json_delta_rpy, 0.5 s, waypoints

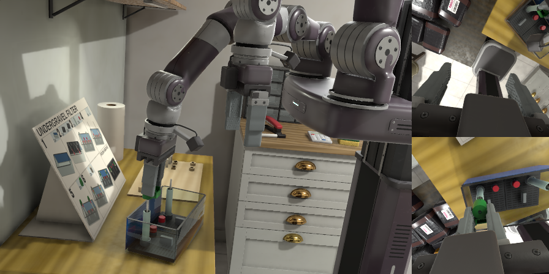R 470 183 157, 9 -3 -100, -31 -95 0, 23. L 302 302 333, -1 -1 -100, 25 -97 0, 94. Base. Camera 398 1010 519, -4 -96 -28, -100 2 9

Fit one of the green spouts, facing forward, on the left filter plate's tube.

{"right": {"position": {"x": -0.9, "y": 0.3, "z": -31.1}, "rotation": {"roll": -0.2, "pitch": -0.2, "yaw": 0.0}, "grip": 0.00}, "base": {"forward": 0.2, "left": 0.1, "turn_left": 0.0}}
